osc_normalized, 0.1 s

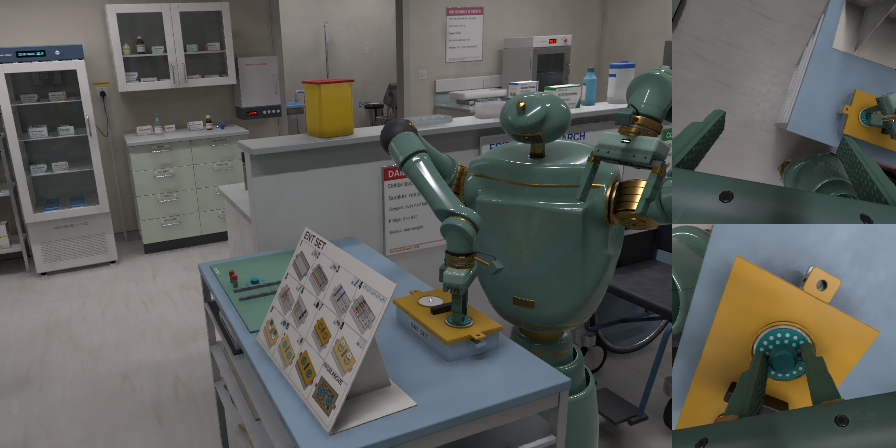R 455 -41 80, 0 0 -100, 98 18 0, 34. L 477 262 389, 41 -17 -89, -38 -93 1, 110. Base. Camera 1574 504 679, -75 -60 -29, -61 79 -5

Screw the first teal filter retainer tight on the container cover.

[-0.006, 0.001, 0.000, 0.000, -0.001, 0.153, 0.28, 0.000, 0.000, 0.000, 0.000, 0.000, 0.000, -1.00, 0.000, 0.000, 0.000]
